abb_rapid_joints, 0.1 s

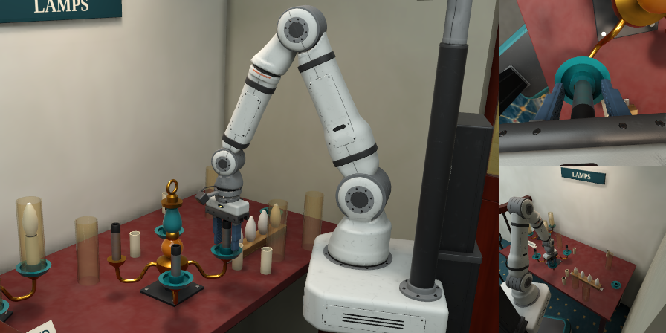R joints 9 20 139 0 21 111, 396 -54 134, 0 0 -100, 87 -50 0, 51. Torso joints 516. Camera 92 1384 809, 16 -94 -30, -98 -18 4
MoveAbsJ [9.1,20.1,139.0,0.2,21.1,110.7], vmax, fine, tool0;
g_MoveTo 50.5;
Set_torso [516.5];

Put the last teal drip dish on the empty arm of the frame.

MoveAbsJ [9.5,14.8,138.3,0.2,27.0,110.4], vmax, fine, tool0;
